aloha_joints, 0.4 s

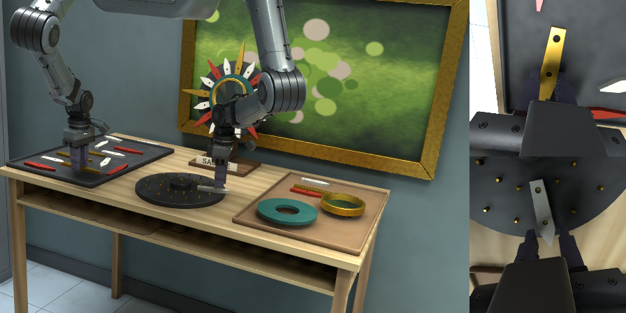R joints -25 28 -35 110 -21 -73 -42, 166 -149 850, 0 0 -100, 96 27 0, 31. L joints -56 -11 18 114 -16 -57 85, 47 295 840, 0 0 -100, 100 -1 0, 24. Torso joints 638. Base. Camera -1137 -743 1358, 88 38 -28, 41 -91 9
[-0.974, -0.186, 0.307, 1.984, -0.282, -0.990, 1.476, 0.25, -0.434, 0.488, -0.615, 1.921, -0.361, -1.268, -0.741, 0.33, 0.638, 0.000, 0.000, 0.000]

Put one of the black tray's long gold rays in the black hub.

[-1.039, 0.030, -0.071, 2.105, 0.093, -1.063, 1.214, 0.14, -0.516, 0.289, -0.212, 1.956, -0.649, -1.336, -0.829, 0.33, 0.638, 0.000, 0.000, 0.000]
